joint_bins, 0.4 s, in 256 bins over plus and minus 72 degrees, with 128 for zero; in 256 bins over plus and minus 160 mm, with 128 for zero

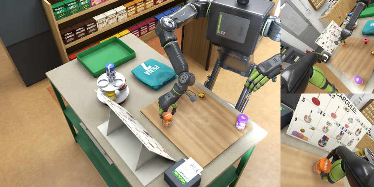R joints 96 9 -119 73 -115 70 -73, 610 -70 903, 1 1 -100, 85 -53 0, 28, tips 15 17 124, 15 75 125, 6 44 74, -10 40 66, -21 39 59. L joints 94 61 -56 99 98 -90 2, 466 272 1202, -1 0 -100, -77 64 0, 96, tips 15 12 123, 21 -106 124, 4 -106 125, -13 -107 122, -28 -104 102. Torso joints 440. Base. Camera 1328 368 1955, -53 -44 -73, -60 80 -6

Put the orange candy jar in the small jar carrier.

132 130 130 131 131 131 126 32 128 134 126 128 123 127 128 128 125 128 128 125 129 128 126 128 128 128 128 128 128 128 255 128 128 128 128 128 128 128 128 128 128 128 128 128 128 128 128 128 128 128
